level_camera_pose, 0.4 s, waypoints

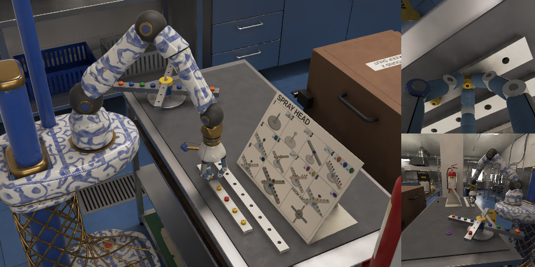R 34 1171 1282, 0 100 0, 60 0 80, 11, tips 0 -15 146, 12 7 146, -12 7 146. Base. Camera 1206, 0 61 79, 100 0 0
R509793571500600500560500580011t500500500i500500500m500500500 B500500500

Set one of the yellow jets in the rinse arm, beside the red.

R508787571500600500560500580000t500506498i492496496m507496496
